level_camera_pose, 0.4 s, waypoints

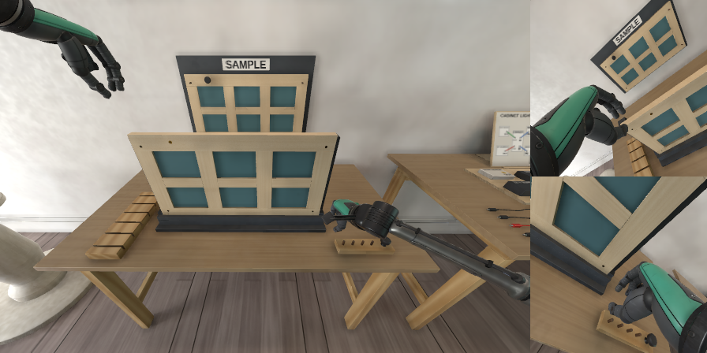R 234 462 407, 0 98 19, 1 -19 98, 12, tips 15 27 124, 15 66 125, 6 44 74, -10 40 66, -21 39 59. L -332 52 419, 0 95 30, -6 30 -95, 17, tips 15 -31 124, 24 -63 125, 6 -63 125, -10 -40 66, -21 -39 59. Base. Head 0 28. Camera 1338, 0 56 83, 100 0 0
R558616352500598519501481598012t500500500i500500500m500500500r500500500l500500500 L417513355500595530494530405017t500500500i500500500m500500500r500500500l500500500 B500500500 E500500

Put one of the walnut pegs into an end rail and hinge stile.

R571630351499600500501500600013i500501500r500500501l501500501 L417513355500595530494530405018
